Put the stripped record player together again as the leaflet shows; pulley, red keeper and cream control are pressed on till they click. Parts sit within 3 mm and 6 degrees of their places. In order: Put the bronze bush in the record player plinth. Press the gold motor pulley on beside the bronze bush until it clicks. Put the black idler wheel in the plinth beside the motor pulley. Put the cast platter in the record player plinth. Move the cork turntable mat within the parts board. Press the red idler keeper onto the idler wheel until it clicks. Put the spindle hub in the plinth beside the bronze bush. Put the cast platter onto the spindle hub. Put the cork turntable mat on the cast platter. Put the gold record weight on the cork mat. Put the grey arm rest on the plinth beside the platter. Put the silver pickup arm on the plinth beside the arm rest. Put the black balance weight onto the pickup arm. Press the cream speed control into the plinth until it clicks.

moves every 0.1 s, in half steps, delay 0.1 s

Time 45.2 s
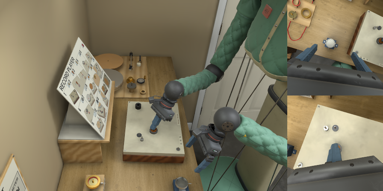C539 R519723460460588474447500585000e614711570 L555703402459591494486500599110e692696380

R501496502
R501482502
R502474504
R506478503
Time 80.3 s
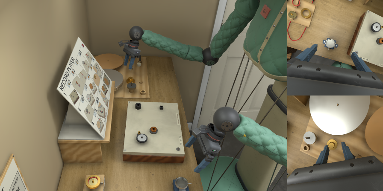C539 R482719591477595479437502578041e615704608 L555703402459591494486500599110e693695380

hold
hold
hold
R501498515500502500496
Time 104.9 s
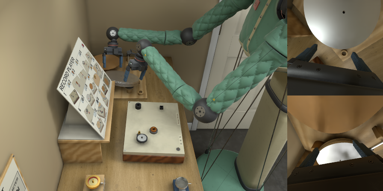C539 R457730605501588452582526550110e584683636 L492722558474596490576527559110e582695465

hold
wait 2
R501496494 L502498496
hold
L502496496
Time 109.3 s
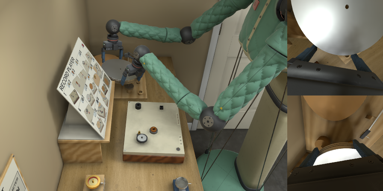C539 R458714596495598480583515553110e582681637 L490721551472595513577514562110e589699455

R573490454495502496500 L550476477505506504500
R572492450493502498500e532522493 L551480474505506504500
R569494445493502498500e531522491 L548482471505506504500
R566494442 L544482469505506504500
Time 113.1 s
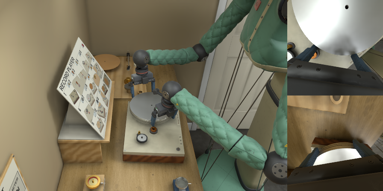C539 R508725525509597479592500540110e600700613 L532726476491599515587501549110e631689385

R509500488 L497496512
R506496491 L498494507
R504494495 L500492503
R503494498 L502492499
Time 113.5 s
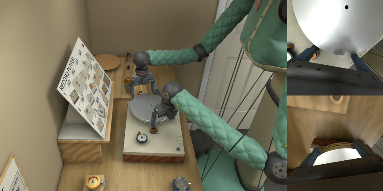C539 R508726525509597479592500540110e600700613 L532726476491598515587501549110e631689385

R501496502 L503494498
R499496506 L505496496
R497498510 L506498495
R499498508 L508498494
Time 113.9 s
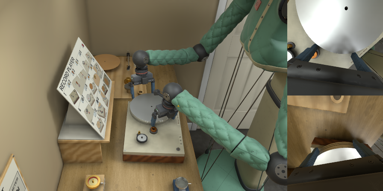C539 R507725526510597477591500540110e600700613 L533726475490598518587501549110e633688383

R503496500 L501498502500500500500
L502498503499498498500
hold
R501498502
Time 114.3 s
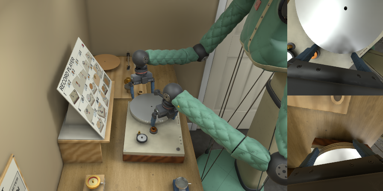C539 R507725526510597477591500540110e600700613 L533726475490598518588501548110e633688383

hold
hold
R502478503 L505496504
R503460500 L505494504500498500500
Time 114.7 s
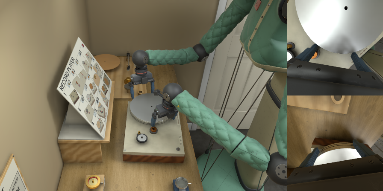C539 R507725526510597477591500540110e600700613 L533726475490598518588501548110e633688383

R501450502500502500500 L504476502
R499450506500506500500e470482513 L500456500
R483462521501512502500e461472535 L498444501500502503500
R465478539502516503500e470476530 L494442512499504506500
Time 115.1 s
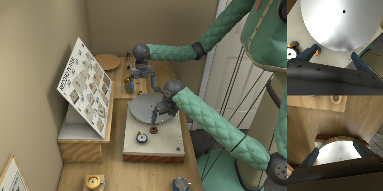C539 R507715526509597477593500537110e597698614 L533720475489598518587501549110e632687383

R452492552502518503500e479484519 L476456544500506507500
R444502562502516503500 L457474576502508509500
R440508566502516503500 L448488590500508510500
R438510567504518505500 L446494594500508510500
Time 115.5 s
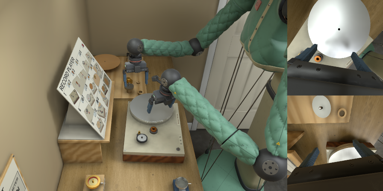C539 R495715538504597478597502525110e593694621 L526712486484597519590506544110e623689388

R441512565504516505500 L448496590500506510500
R439512569504518505500 L449496592500508510500
R440512566502518503500 L449496592500508510500
R443510564502516503500 L449498589503508510500e444512578
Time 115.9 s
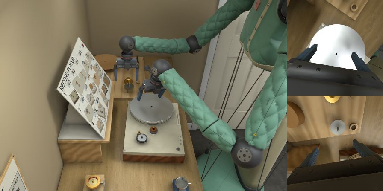C539 R479719555498598480599504510110e589691625 L512712509478596520591513538110e605694408

R443510564504514505500 L449498589503508510500e445510580
R445512560502512503500 L451500588502506509500e445504577
R452510552502512503500 L457502575502506509500e451500568
R463504541502512503500 L466506558500506507500
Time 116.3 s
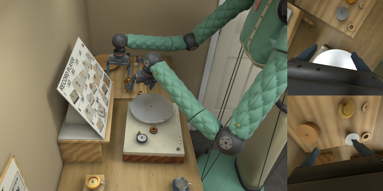C539 R467721568494598482600506500110e585688627 L501713528473594522592518533110e595696423

R479502526502510503500 L479506536500504507500
R490498510502508503500 L492506516500504507500
R497496502 L498504504
R500496500
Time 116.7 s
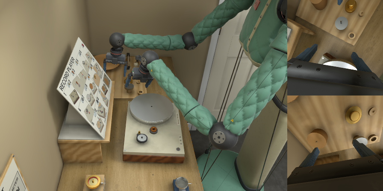C539 R463722572492598484600507495110e584687627 L497715534470593523592522531110e593696427

L502500499
hold
R502498499500502500500
hold
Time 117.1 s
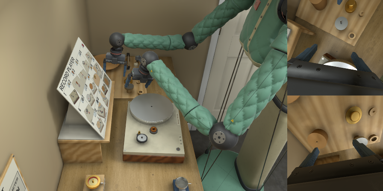C539 R463722572492598484600507494110e584687627 L497715534470593523592522531110e592696427

hold
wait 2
R503496500
hold
hold
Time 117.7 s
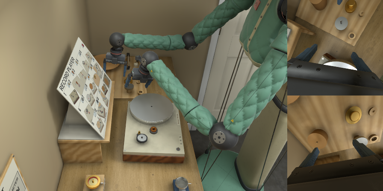C539 R463722572492598484600507494110e584687627 L497715534470593523592522531110e593696427

hold
B500499495
B502494481
B503489463
R501500507500500500500 B504486451
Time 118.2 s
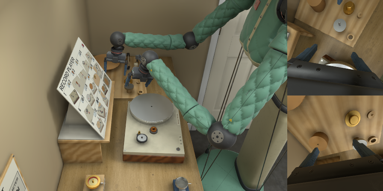C539 R464722578491598485599507491110e587687631 L497715538471592524593522528110e590696430

B504484447
B504485453
B503490466
B501495483
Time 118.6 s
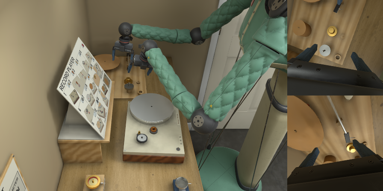C539 R473723616489598486597507477110e602687648 L500715572474593528596522514110e576696450

R502492486
hold
hold
hold
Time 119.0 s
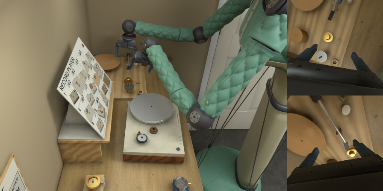C539 R476722621489598487596507474110e605687651 L502715576475592529597522512110e574696453

hold
hold
hold
hold
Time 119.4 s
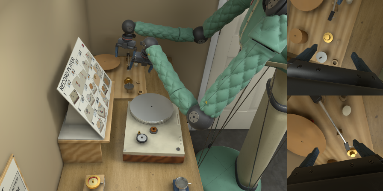C539 R476723622489598486596507474110e606687651 L501715577475593529597522511110e573696454

hold
hold
Re491510468
Re490524441
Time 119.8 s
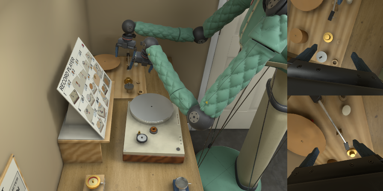C539 R476722622489598486596507474110e605687651 L501715577475593529597522512110e573696454

Re491528428
Re490524430
Re488520429
Re485516429
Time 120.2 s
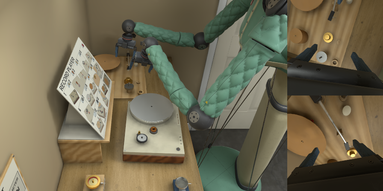C539 R476722622489598486596507474110e606695635 L501715577475593529597522512110e573696454

Re484514427
Re482510429
Re483506443
hold
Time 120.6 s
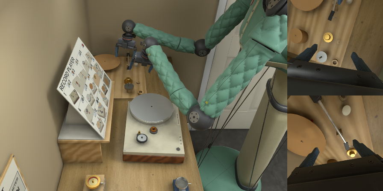C539 R476722622489598486596507474110e605698623 L501715577475593529597522512110e573696454

hold
hold
hold
R494498513501504498500 L480502511500502497500
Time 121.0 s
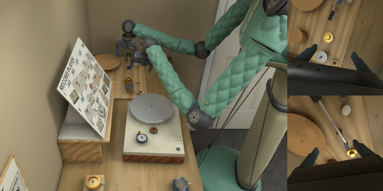C539 R476722622489598486596507474110e605698619 L501715577475593529597522512110e573696454

R485500529501510498500 L452506525498502493500
R476502543500512497500 L429510536498502493500
R474504549501510496500 L419516541498502493500
R468504555503510497500 L412514543498502493500
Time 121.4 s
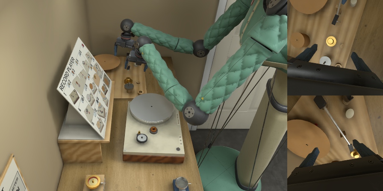C539 R472723627490599487595506468110e601696621 L492717582479594528598519510110e567693461

R467504559503512497500 L412512543499502492500
R467502562503514497500 L414512541499502492500
R467502559503514497500 L414512544498502493500
R467504556503512497500 L414512544498504493500
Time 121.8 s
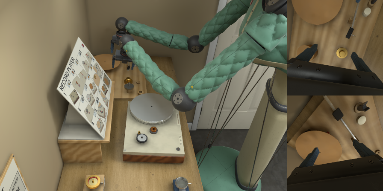C539 R465725640492599489592503460110e593690625 L472721592486595527599512508110e555686476

R470506553503512497500 L412514543499504492500
R475510544503512497500 L415516540500502494500
R480512535503512497500 L419518538500502494500
R486514525501510498500 L435522529500502494500
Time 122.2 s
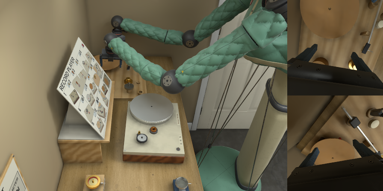C539 R457728653494599492587501451110e584682630 L450726603494596526600505505110e541670499

R491512519501508498500 L452524522500500494500
R496510510501506498500 L475522510498500496500
R499506504503504500500 L493514502
R501502498 L500508497500502500500
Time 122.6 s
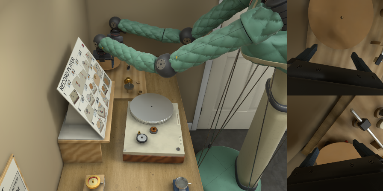C539 R455731657495600492584500446110e582680630 L441731608499597526600500505110e538663509

R501498496500502500500
L500498497
R501498498
hold
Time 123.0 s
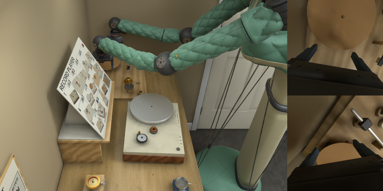C539 R455732657495600493583500445110e581680630 L440733608499597526600500504110e537662511

hold
hold
hold
R503508497 L504506498
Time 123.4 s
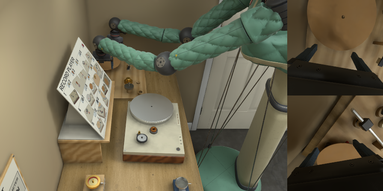C539 R455733658495600493583500445110e581680630 L440733608499597525600500504110e537662511

R501520496 L504516501
R501522496 L504520501
R500518497 L503518500500498500500
R501512496 L503514500
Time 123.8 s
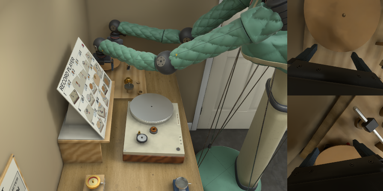C539 R454738657495600493583500445110e581680629 L440738608499597525600500504110e538662513

R501506496 L503506500
R501500493 L504498501
R501498490 L506496502
R499496489 L506494505
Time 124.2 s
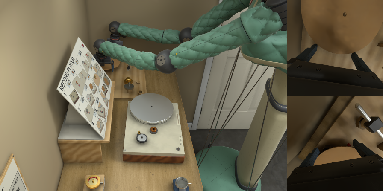C539 R454739657495600493583500445110e581680629 L441740609499597525600500504110e538661514

R499496489 L505494504
R499496489 L505494507
R499496486 L505494510
hold
